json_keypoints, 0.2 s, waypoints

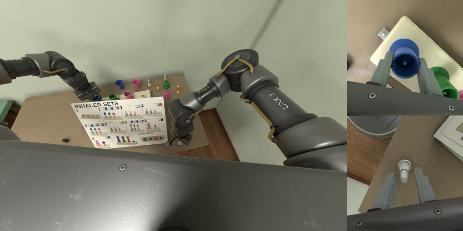R 305 -15 889, 0 0 -100, 50 87 0, 31. L 504 527 949, 14 15 -98, 71 -71 0, 39. Camera 115 6 1540, 47 4 -88, 9 -100 0
{"right": {"points": [305.5, -15.1, 1008.7, 292.5, -37.2, 888.7, 317.9, 6.9, 888.6]}, "left": {"points": [487.0, 509.5, 1066.4, 524.9, 506.6, 948.8, 483.2, 548.2, 949.1]}}

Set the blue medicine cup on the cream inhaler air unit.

{"right": {"points": [304.4, -14.7, 1006.5, 292.0, -37.4, 886.6, 317.2, 6.9, 886.4]}, "left": {"points": [485.7, 510.4, 1055.8, 521.9, 509.5, 938.4, 484.3, 547.0, 938.5]}}
